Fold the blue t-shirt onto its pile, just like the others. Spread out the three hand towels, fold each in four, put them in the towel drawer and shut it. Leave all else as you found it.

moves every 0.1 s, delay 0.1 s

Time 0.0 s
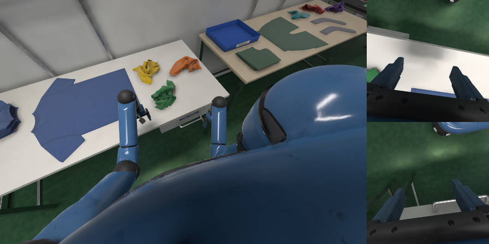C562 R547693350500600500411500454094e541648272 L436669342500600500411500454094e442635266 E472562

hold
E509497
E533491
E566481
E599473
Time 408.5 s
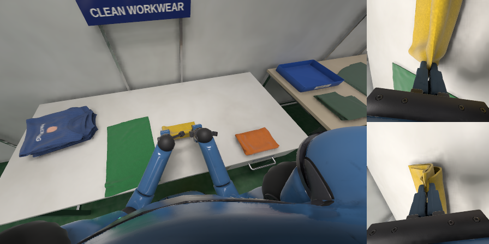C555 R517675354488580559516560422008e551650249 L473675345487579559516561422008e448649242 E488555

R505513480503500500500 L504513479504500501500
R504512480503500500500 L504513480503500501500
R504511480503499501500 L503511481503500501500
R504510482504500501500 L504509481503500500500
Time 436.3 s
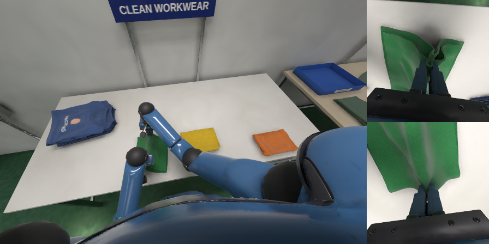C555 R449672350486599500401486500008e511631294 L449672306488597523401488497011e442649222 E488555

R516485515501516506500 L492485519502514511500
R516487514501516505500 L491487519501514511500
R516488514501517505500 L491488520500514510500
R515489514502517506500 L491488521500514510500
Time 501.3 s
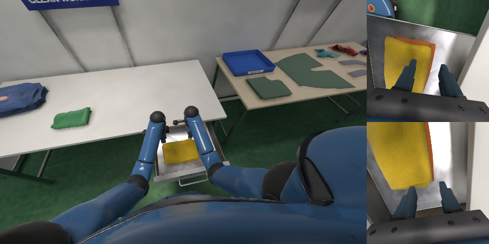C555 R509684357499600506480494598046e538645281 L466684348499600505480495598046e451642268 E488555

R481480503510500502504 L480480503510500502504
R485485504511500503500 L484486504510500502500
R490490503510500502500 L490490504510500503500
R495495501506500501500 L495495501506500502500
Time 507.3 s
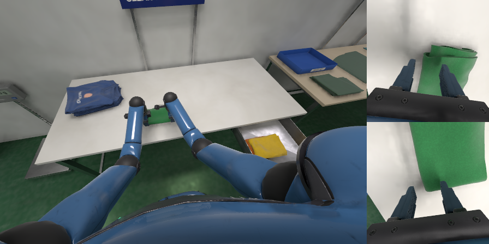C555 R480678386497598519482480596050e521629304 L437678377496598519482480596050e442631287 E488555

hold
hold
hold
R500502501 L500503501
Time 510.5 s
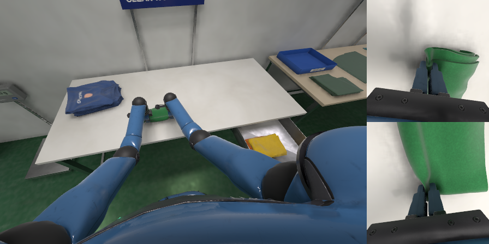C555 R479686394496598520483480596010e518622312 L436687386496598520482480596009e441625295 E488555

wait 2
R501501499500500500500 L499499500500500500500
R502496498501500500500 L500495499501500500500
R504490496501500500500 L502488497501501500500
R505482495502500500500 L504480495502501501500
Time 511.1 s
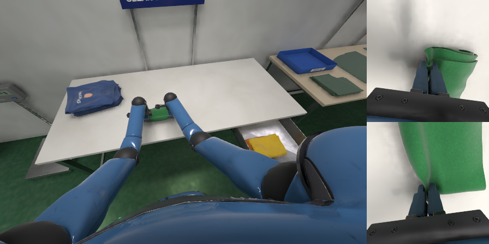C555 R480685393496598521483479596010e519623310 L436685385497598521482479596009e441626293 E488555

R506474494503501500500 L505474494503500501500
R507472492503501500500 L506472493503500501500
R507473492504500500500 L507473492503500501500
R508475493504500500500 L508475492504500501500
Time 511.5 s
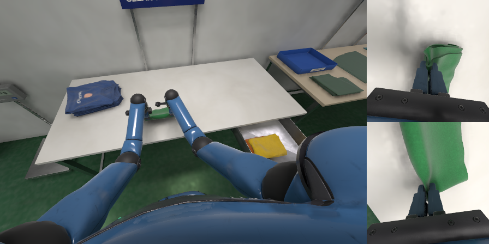C555 R482675390496597524483476596009e521628306 L438675383496597524483476596009e442629290 E488555

R511476492504500501500 L510476491504500501500
R514476490504499501500 L513476490504500501500
R517476488504499500500 L517476487504499501500
R521476487505499500500 L520476484505498501500
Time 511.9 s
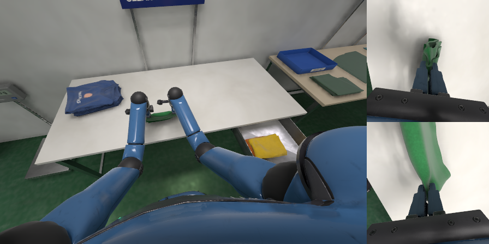C555 R487663386494595530483469594009e525632301 L444663378494595530483469594009e445633285 E488555

R522479486505498501500 L522479484505498501500
R523484486505499501500 L523484484504499501500
R525489486504500500500 L525489484504500501500
R527492485504500500500 L527491484505500501500
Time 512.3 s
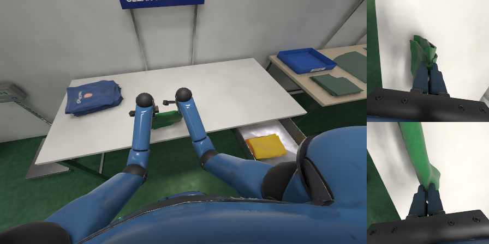C555 R497654379492593537482462591009e530638295 L454654371492593537482463591009e449636280 E488555

R530493483504500501500 L529493483505500501500
R532494482505500501500 L531494483504500501500
R530495483504500500500 L530495483504500501500
R527496486504500500500 L527496485504500501500
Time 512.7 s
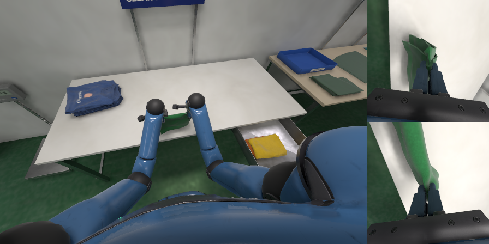C555 R510651372491590543482456588009e537643286 L467651363491590543482457588009e454639273 E488555

R520497490 L520497489503500500500
R513498493502500500500 L512498493
R506499497 L506500497501500500500
hold
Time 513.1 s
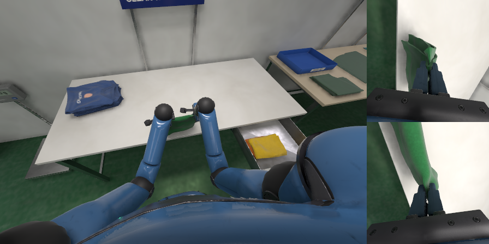C555 R518650368491588546482453587009e541646279 L475650359491589545482454587009e457641269 E488555

R500500500
hold
hold
hold
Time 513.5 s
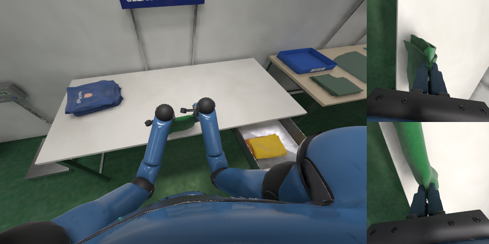C555 R518650367491588546482453587009e542646279 L475651359491588546482453587009e457641268 E488555

R501500500
R502500500
hold
hold
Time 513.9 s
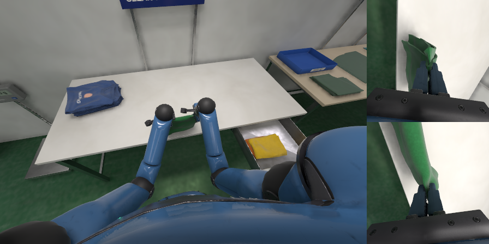C555 R518651367491588546482453587009e542646279 L475651359491588546482453587009e457641268 E488555

hold
hold
B500499500
B499495500
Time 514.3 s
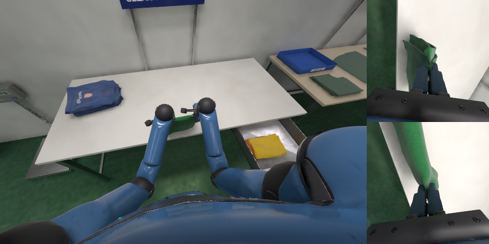C555 R518651367491588546482453587009e542646279 L475651359491588546482453587009e457641268 E488555

B498490500
B498486500
B497482500
L501499500 B496477500
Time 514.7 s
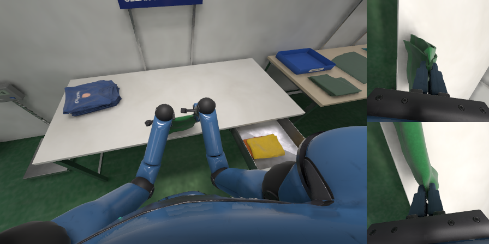C555 R519650368491588546482453587009e542646279 L475651359491588546482453587009e458641268 E488555

B495473500
B495469500
B494465500
B494461499
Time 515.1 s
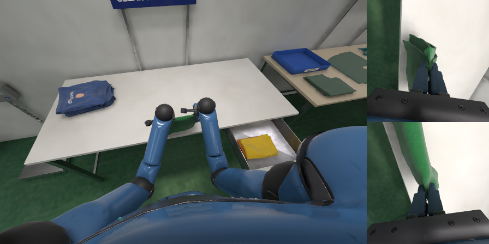C555 R519650368491588546482453587009e540646279 L475651359491588546482453587009e456641268 E488555

B493458499
B493455500
B492453500
B492450500
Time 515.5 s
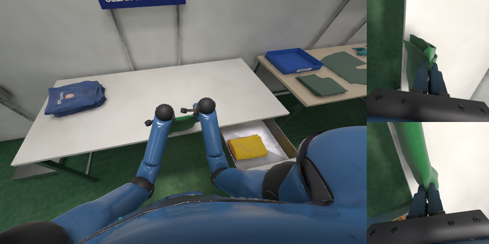C555 R518651367491588546482453587009e539646279 L475650359491588546482453587009e454641268 E488555

B491448500
B491447500
B491445499
B491444499
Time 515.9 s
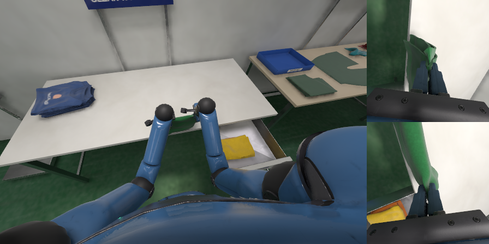C555 R518650367491588546482453587009e539646279 L475650359491588546482453587009e454641268 E488555

B491443500
B491443500
B490443500
B490444500
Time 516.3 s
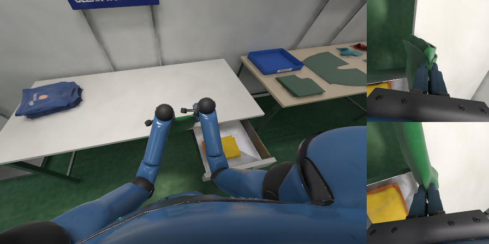C555 R518651367491588546482453587009e542646279 L475651359491588546482453587009e457641268 E488555

B491445500
B491446499
B491448499
B492450500
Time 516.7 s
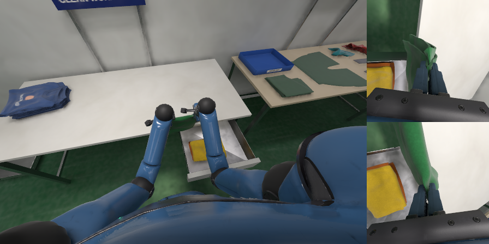C555 R518651367491588546482453587009e539646279 L475650359491588546482453587009e454641268 E488555

B493452500
B493454500
B493458500
B493461500
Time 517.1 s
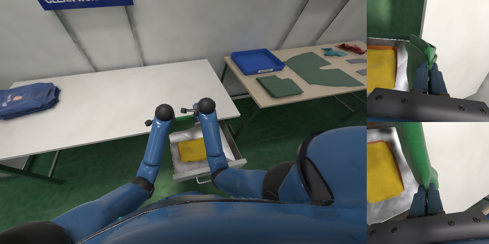C555 R518651367491588546482453587009e539646279 L475651359491588546482453587009e454641268 E488555

B494464499
B495468500
B495473500
B496477500
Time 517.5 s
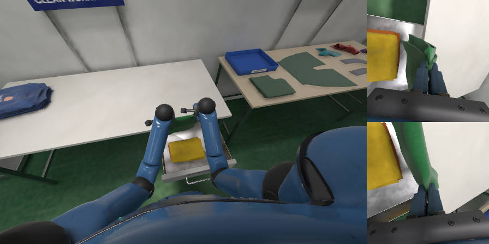C555 R518651368490588546482453587009e540646279 L475650359491588546482453587009e455641268 E488555

B497481500
B498485500
B498490500
B499494500
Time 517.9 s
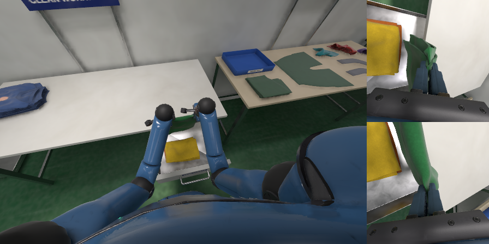C555 R518651367491588546482453587009e541646279 L475650359491588546482453587009e456641268 E488555

hold
hold
hold
hold
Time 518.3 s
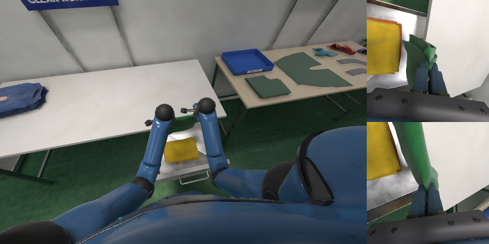C555 R518651367491588546482453587009e542646279 L475651359491588546482453587009e457641268 E488555

hold
hold
R498505502499500500500 L498505502500500500500
R496511504 L496511504499500500500
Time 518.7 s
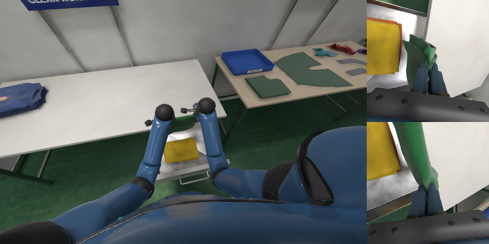C555 R518651368491589545482454587009e542646279 L475651359491588546482453587009e457641268 E488555

R493518507498500500500 L493518506498500500500
R492524508497500499500 L492524508497500500500
R493525508497500499500 L493526508497500499500
R495525507497500499500 L495525507497500499500
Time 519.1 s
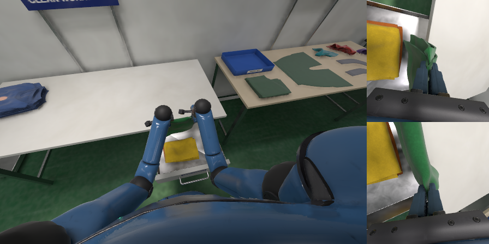C555 R515660371491591541482458589009e541646280 L473660362491590542482457589009e456641269 E488555

R498524505497500499500 L496524505497500499500
R499522503497500500500 L498522503497500500500
R500522502497500500500 L499522501497500500500
R500521501497500499500 L500521501497500499500
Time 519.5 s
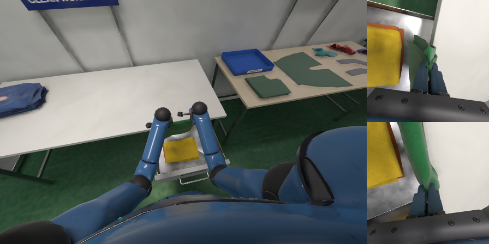C555 R514671373492593537481462591009e541645280 L471671364492592537481462591009e455641269 E488555

R500519501497500499500 L500519501497500499500
R500515500 L499515500498500500500
R501511497 L500511497
R502508492 L501508492
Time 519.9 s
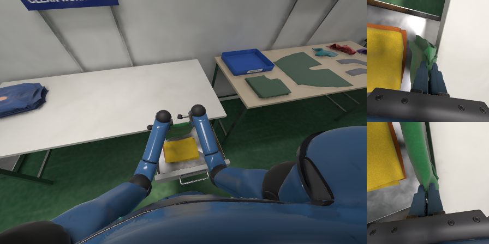C555 R514678373493594534481465592009e541645280 L471678364493594534481465592009e454641269 E488555

R503505487 L502505487
R504504483 L503504483
R505503480 L504504479499500500500
R505504478 L505504477
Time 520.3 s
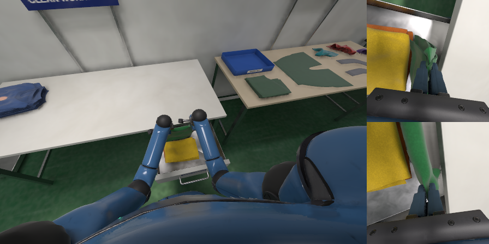C555 R515681367493594534481465592009e543647275 L472681358493594534481465592009e453643265 E488555

R505505478 L505505478
R505507479 L504507479
R504510480 L504510480
R504513480 L504513481500500500500
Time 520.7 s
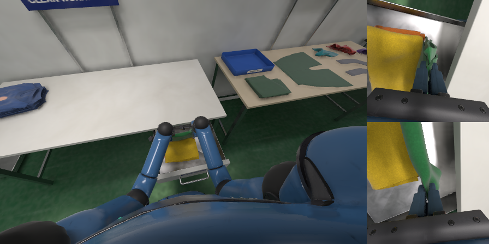C555 R517683359493594534481465592009e545649265 L474683350493594534481465592009e452646257 E488555

R504517481 L504517481
R504520481501500500500 L504520480501500500500
R504522481 L504522480
R504521481501500500500 L504522481501500500500
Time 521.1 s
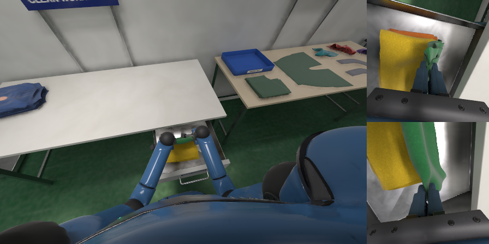C555 R519692349493593535481464591009e549650255 L476692340493593535481464591009e450648248 E488555

R504521482501500500500 L503521482501500500500
R504520483501500500500 L503519483501501500500
R504518483502500500500 L503518483501500500500
R504517482 L503517483501500501500
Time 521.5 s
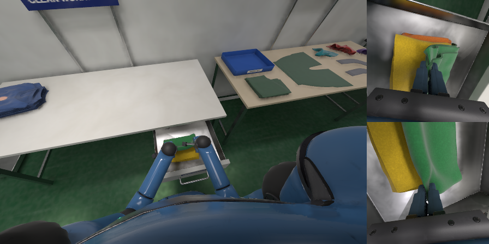C555 R521701341493593537481462591009e552649246 L478701332493593537482462591009e447649240 E488555

R504516483501500501500 L503516483502500501500
R504514485502500501500 L503515484502500500500
R503511488 L502512488
R502508491 L502508492500500500500
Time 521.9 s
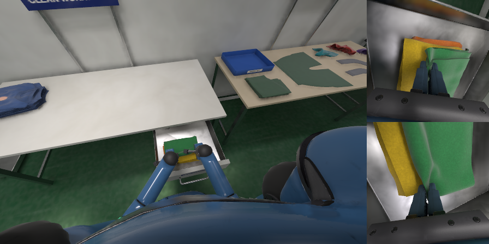C555 R522708334492592539482460590009e555648238 L479708326492591540482459590009e444650233 E488555

R501504496 L501504495
R501502498500500500500
hold
hold
